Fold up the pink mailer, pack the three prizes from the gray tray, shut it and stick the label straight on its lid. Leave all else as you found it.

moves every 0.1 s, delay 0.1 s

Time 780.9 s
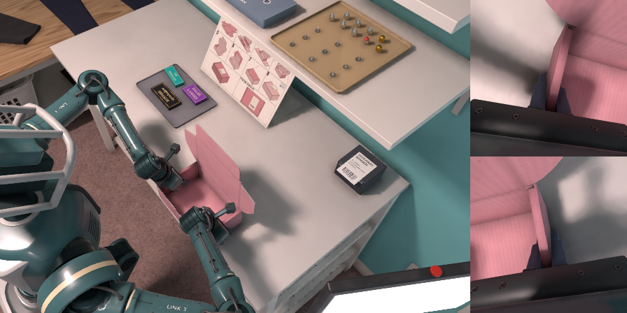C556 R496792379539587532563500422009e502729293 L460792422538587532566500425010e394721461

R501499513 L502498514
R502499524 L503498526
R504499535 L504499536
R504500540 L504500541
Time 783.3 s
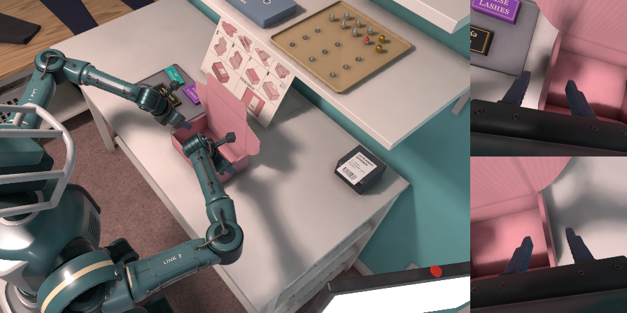C556 R495770423538587531563500422060e498720333 L455768467536587532566500425063e362707470

R495479457497500503507 L468471467496502504510e481485498
R496481456497501503500 L467473467496502505500e481485498
R496481455497501504507 L467473467496502506510e485486497
R496481455497500504500 L467472467496502505500e486487496
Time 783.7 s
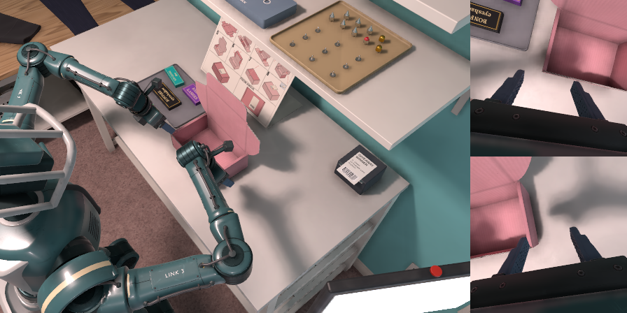C556 R492760404534590528563500422073e503715317 L441755453532591527564500423082e354701469

R496481454497500503506 L468473467496502505500e487487496
R495481455497501503500 L478482478497501504500
R496482455497501504507 L491493491
R496482455497500504500 L499500498
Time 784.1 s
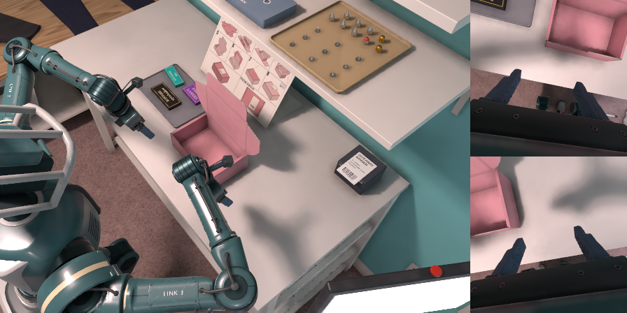C556 R490751384530592525563500422086e503712300 L430745442527594522563500422087e350697468

R496481456497500504500
R497487471
R499496489
hold
